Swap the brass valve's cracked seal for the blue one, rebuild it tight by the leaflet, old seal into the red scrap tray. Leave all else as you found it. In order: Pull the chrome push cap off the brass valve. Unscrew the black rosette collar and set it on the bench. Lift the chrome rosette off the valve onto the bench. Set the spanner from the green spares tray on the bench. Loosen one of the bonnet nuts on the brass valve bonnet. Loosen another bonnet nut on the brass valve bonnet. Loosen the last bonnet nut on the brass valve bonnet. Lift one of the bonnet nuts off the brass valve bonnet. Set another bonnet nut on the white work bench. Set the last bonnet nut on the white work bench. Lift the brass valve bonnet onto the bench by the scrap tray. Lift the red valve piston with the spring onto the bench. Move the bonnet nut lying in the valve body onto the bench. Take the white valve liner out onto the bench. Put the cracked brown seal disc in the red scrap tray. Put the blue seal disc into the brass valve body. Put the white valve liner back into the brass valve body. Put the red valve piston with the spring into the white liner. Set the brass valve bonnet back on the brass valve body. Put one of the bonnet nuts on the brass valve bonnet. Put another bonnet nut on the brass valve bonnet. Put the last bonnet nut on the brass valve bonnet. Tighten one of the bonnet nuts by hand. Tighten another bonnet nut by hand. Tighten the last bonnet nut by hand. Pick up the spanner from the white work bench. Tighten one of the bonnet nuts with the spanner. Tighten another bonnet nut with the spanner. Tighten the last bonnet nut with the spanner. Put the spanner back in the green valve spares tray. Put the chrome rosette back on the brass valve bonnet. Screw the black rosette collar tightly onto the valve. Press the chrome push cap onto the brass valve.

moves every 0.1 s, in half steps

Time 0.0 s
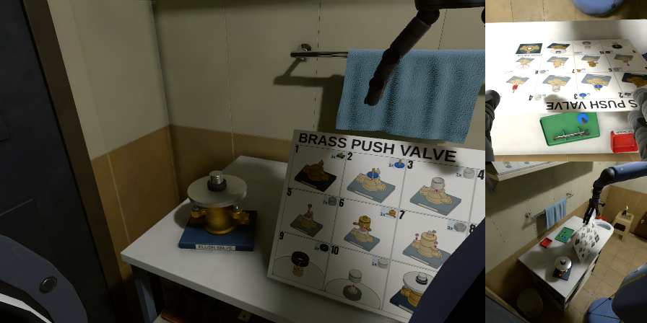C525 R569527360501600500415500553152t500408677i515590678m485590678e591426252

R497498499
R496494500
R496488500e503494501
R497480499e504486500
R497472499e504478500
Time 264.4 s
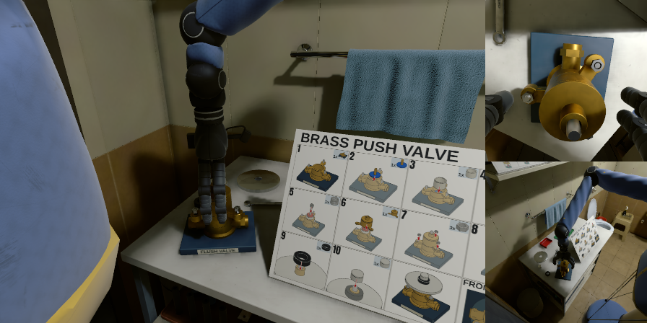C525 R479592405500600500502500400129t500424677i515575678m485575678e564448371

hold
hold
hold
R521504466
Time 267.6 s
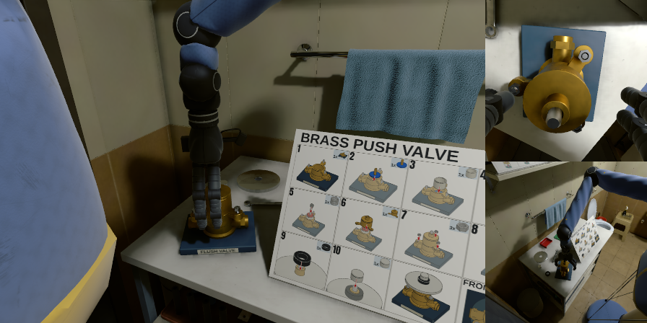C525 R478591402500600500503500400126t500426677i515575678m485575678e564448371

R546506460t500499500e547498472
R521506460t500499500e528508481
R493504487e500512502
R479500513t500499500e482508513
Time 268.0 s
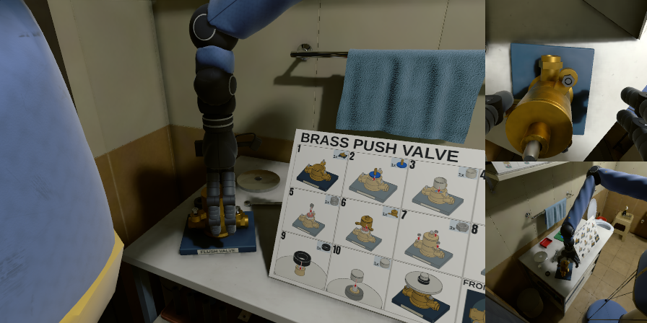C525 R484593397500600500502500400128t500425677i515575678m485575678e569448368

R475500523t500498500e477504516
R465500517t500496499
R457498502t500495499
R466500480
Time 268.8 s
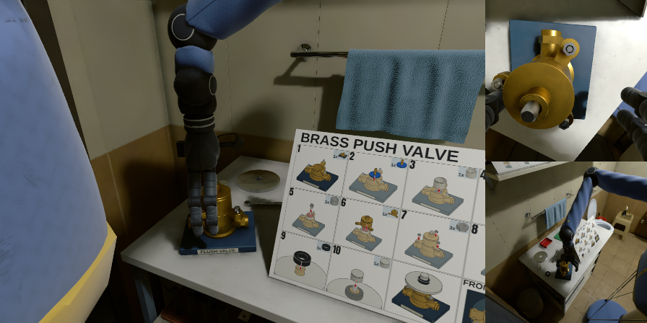C525 R475592396500600500503500400131t500422676i515575678m485575678e563449372

R524488556t500504501
R524492546t500500501
R509496520t500499500
Rt500498499
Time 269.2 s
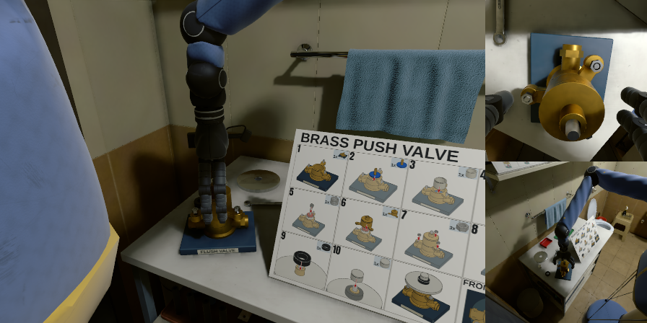C525 R479591405500600500502500400128t500424677i515575678m485575678e565448371

R498496499
hold
hold
R519504467e525498484
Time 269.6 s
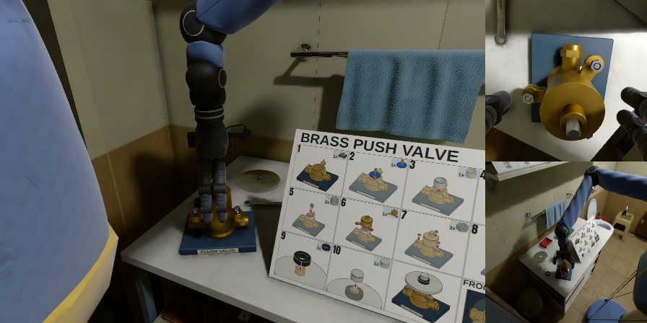C525 R479591405500600500502500400130t500423676i515575678m485575678e565448371

R537510440
R522508455
R495504487t500502501
R479500513
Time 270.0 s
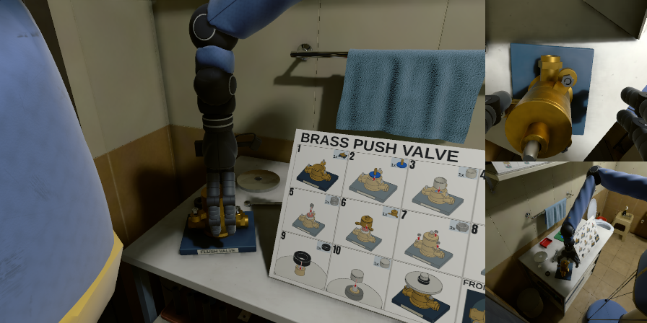C525 R484593397500600501502501400130t500423676i515575678m485575678e570448367

R475498525
R467500516
R457498502t500497499
R467498481
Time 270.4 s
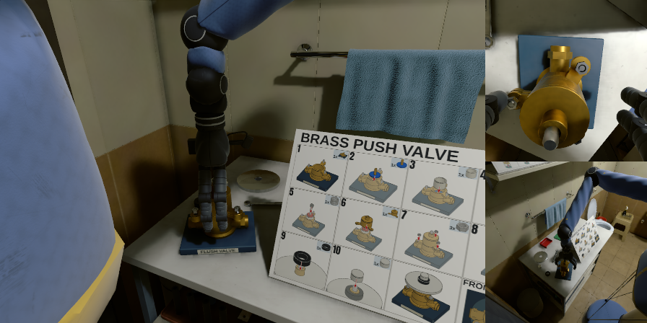C525 R479593400500600500500500400134t500418676i515575678m485575678e565449370

R482496467t500505501
R485494473t500508502
R485494491t500511503
R507492529t500509502e495492503
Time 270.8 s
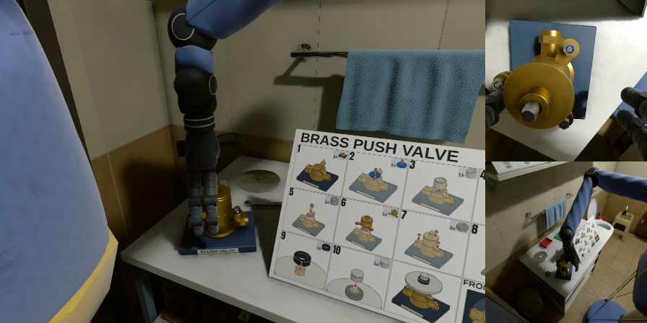C525 R475592396500600501503501400130t500423677i515575678m485575678e564450371

R530488554e511484493
R547496513t500499500e536492477
R545508458e548504468
R521506460t500499500
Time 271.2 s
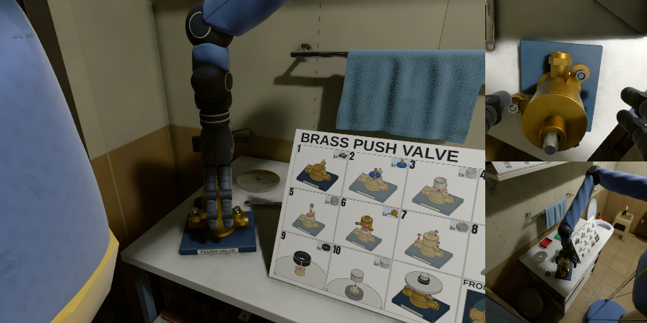C525 R484592399500600500502500400130t500422677i515575678m485575678e569447367

R493504487
R479500513
R475498525
R467498516
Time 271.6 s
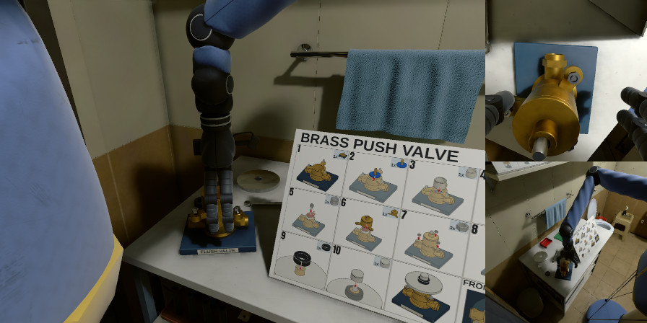C525 R483593399501600500500500400128t500425677i515575678m485575678e568448369

R457498502t500497499
R469498481
R482496467t500505501
R485494473t500508502
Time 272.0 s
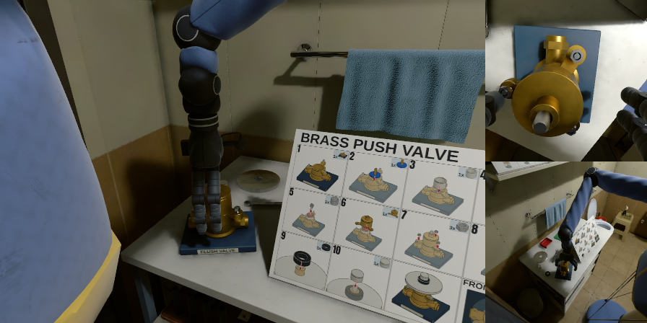C525 R476593398500600500502500400138t500415674i515575678m485575678e564449371

R485492491t500511503
R505490530t500510502
R530488554t500504501e511484493
R547496513t500499500e530486480
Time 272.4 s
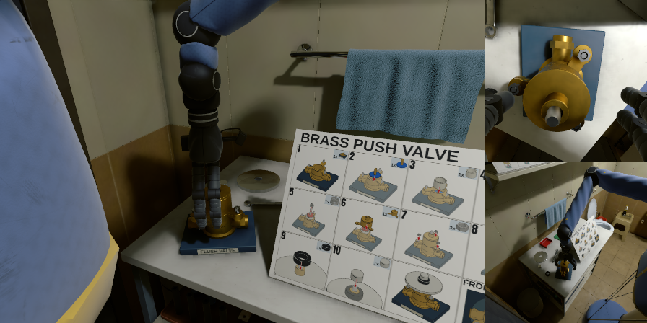C525 R478591402500600500503500400127t500426677i515575678m485575678e564448371

R546508460
R521508458t500498500
R493504487
R479500515
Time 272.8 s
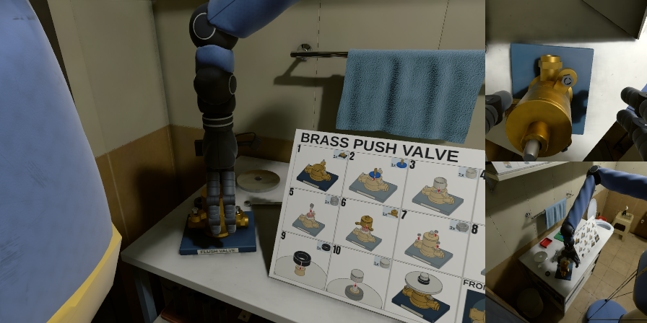C525 R484593397500600500502500400129t500424677i515575678m485575678e569448367

R475500525t500499499
R467500516t500498499
R461498499
R472496478
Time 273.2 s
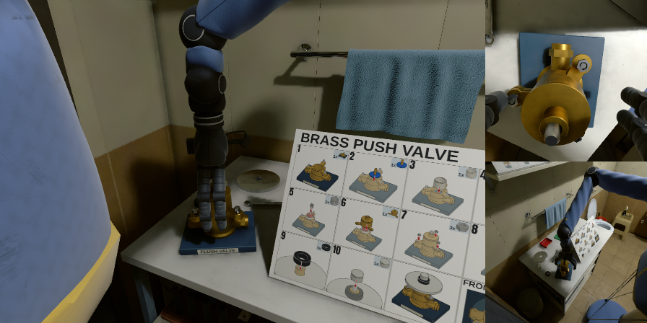C525 R478593400500600500501500400134t500419675i515575678m485575678e565449371

R486496466t500505501
R487496474t500507502
R485494491t500510502
R505490528t500508502
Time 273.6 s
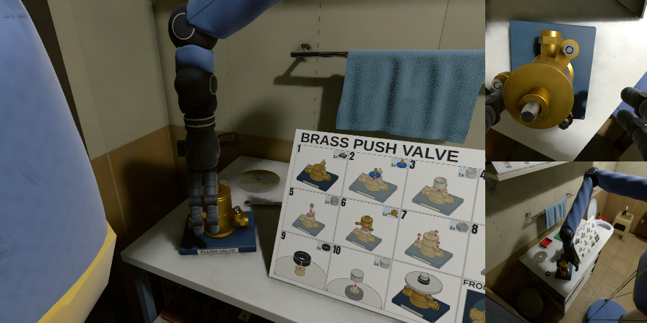C525 R475592396500600501503501400129t500423677i515575678m485575678e564449371

R524488556t500501500e505484497
R524490546t500498500
R509496518
R499496504t500498500
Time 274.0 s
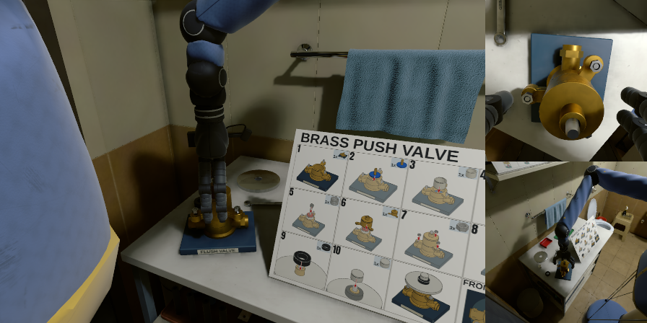C525 R479591405500600500502500400129t500424677i515575678m485575678e564447371

hold
hold
R498492499500510500500t500509500i500491500m500492500
R498488500500520500500t500512500i500488500m500489500
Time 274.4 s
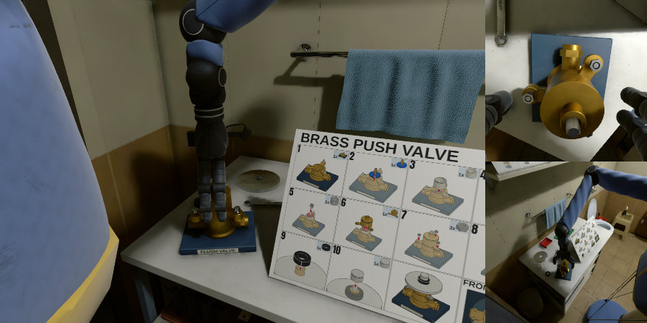C525 R479590405500600500499500400126t500425677i515573678m485574678e565447371

R498486500500524500500t500511500i500488500m500489500
R498484500500526498500t500506500i500488500m500489500
R498482500500528498500t500504500i500488500m500488500
R496482501500530500500t500504500i500488500m500488500
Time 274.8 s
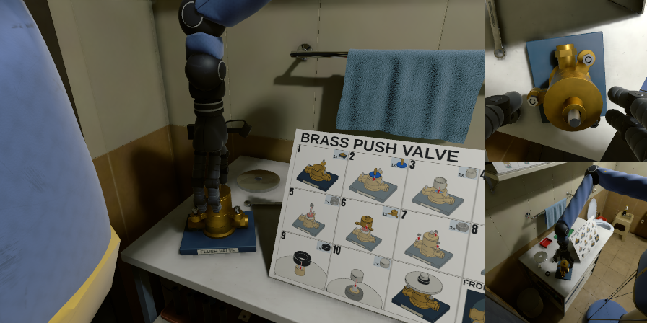C525 R479587405500600500480500402100t500436677i515557678m485559678e566447370

R498484500500530500500t500507500i500488498m500488500
R500484500500530500500t500509500i500488493m500488495
R498482500500528500500t500509500i500490491m500488490
R499482502500528498500t500509499i500502502m500489486
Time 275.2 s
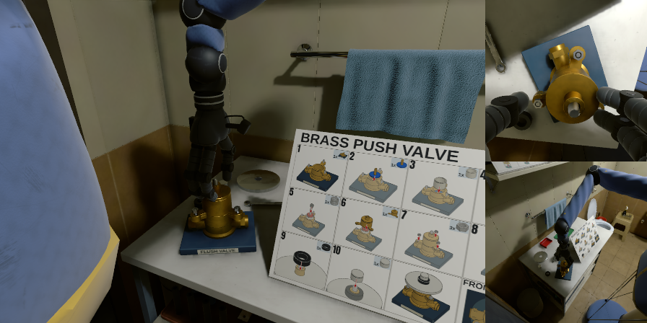C525 R479584405500600500458500409075t500445677i515542672m485542673e568447368

R498484500500530498500t500510494m500503503
R496486501500530500500t500512489i500507506m500507508e503496497
R497486503500528500500t500512485
R497486505500528500500t500512488
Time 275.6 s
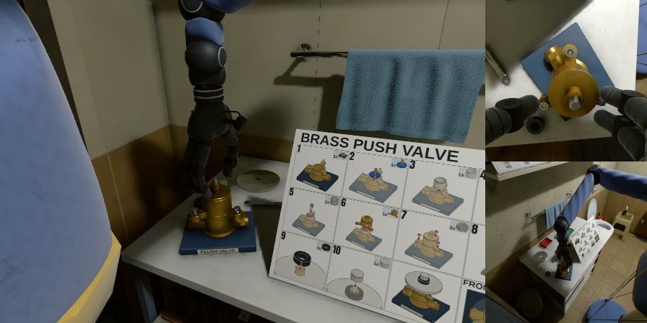C525 R479581406500600500439500421065t500460666i515550678m485546676e568447368

R498488507500530500500
R498494509500530498500t500505497
R497496513500530498500
R496496516500530500500t500501499
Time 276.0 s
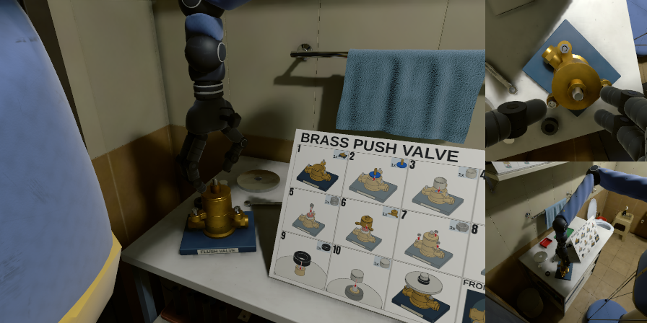C525 R479579408500600500422500437057t500468659i515550678m485546676e569448368

R497496513500528500500
R497498513501528498500t500499502m500499500
R495498514501530498500t500495508i500497500m500497499e493506506
R496498516500530500500t500490508m500496495e497508503
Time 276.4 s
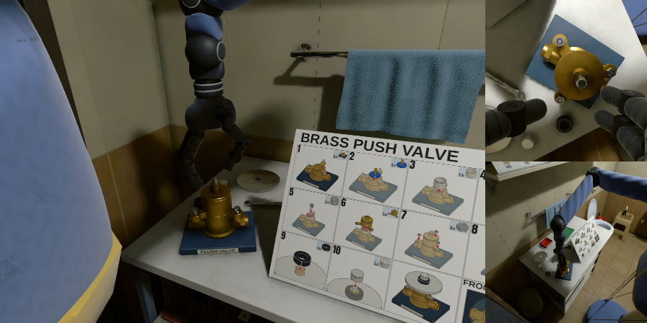C525 R479579412500600500410500456058t500467661i515549678m485545676e568450369

R496498516500530500500t500499500i500489488m500489484e499510502
R497498513500530500500t500506494i500488485m500490486
R497498513500532500500i500488485m500490490
R498498515502532500500i500490492m500491497
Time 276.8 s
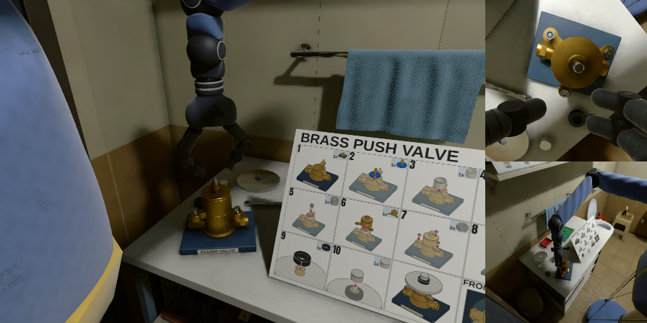C525 R479579415500600500402500479043t500468660i515535663m485532661e567452369

R497500511502530500500i500490497m500494499
R497500511500530500500t500501500i500490499m500495500
R496504509500530498500t500504500i500494500m500495500
R497508505500530498500t500507500i500495500m500495500
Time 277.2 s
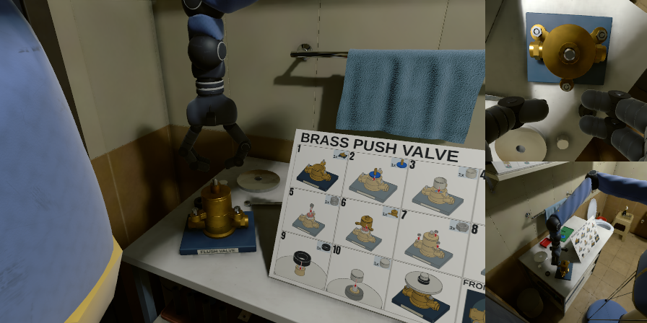C525 R479580418500600500400500502031t500471659i515524660m485525660e567455369

R499510502500528500500t500503499i500500499m500500499e501516498
R500510502502528500500t500502499i500499499m500500499e501516498
R500510500502528500500t500499500m500499500e501518498
R499514496500528500500t500500499i500498500m500498500e501522498
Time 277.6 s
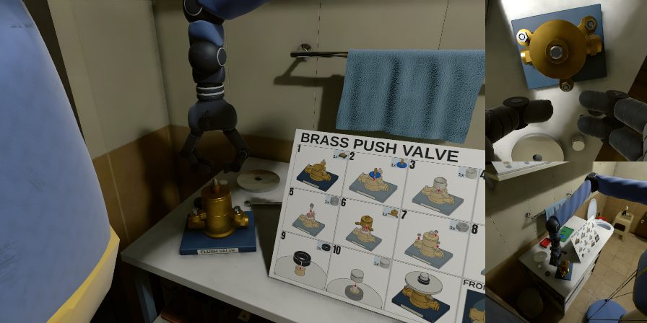C525 R479583418500600500403500524026t500475658i515523660m485523659e567458369

R500510498500530500500t500503501m500498501
R500512498500530500500t500502500i500499500m500499500
R500514498502530500500t500502500
R497514497502530500500m500499500
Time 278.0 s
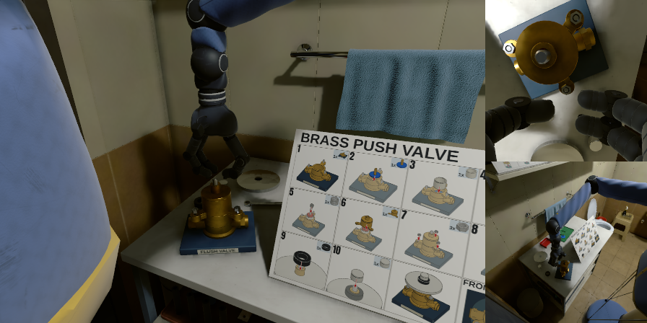C525 R480586418500600500411500546022t500477658i515521660m485521660e568463368

R497514497500530500500i500499500
R500514498500532498500
R500514498500530498500i500500501
R498510499500524500500t500501501
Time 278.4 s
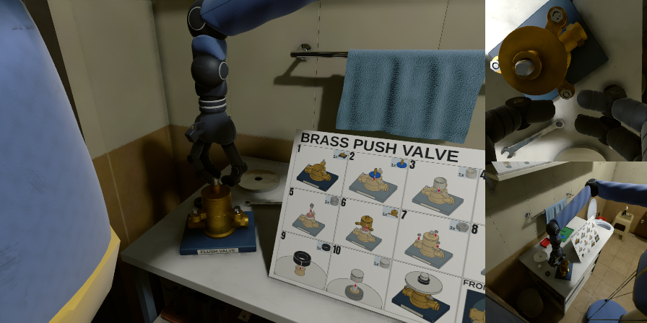C525 R480590418500600500424500565021t500477658i515521660m485521660e567467367

R498504499500514500500m500501500e503504497
hold
hold
hold
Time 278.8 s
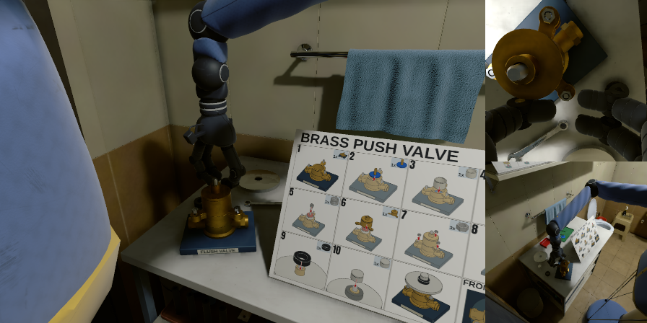C525 R480591418500600500428500570021t500478659i515521660m485521660e568468367

R498508499
R500518498
R498520499
R498518499
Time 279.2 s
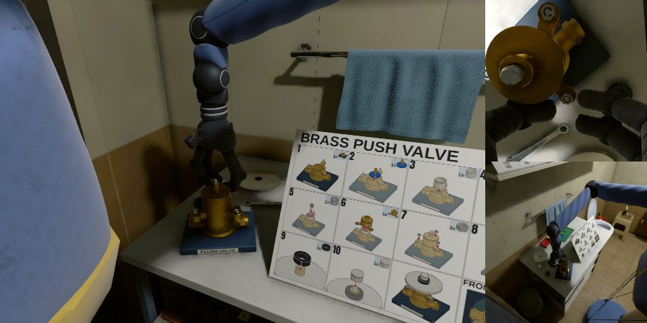C525 R480594418500600499428501570021t500478659i515521660m485521660e567470367

R498516499
R498512499
R498506499t500499500
hold
